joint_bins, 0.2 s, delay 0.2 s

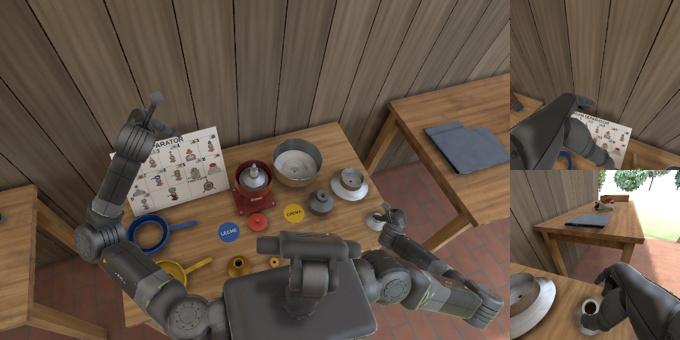R joints -40 58 4 111 -8 -55 146, 314 -530 830, 60 5 -80, 8 -100 0, 41, tips 15 8 124, 15 85 126, 6 43 74, -10 40 66, -21 39 60. L joints 80 40 -31 107 50 -108 90, 519 231 1336, 41 -49 -77, -76 -64 0, 96, tips 15 12 123, 21 -106 124, 4 -106 125, -13 -107 122, -28 -104 102. Torso joints 377. Base. Camera -122 126 2040, 52 -13 -84, -23 -97 1

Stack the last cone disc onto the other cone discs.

142 118 117 114 120 135 126 92 128 129 128 128 127 128 128 128 128 128 128 128 128 128 128 128 128 128 128 128 128 128 255 128 128 128 128 128 128 128 128 128 128 128 128 128 128 128 128 128 128 128
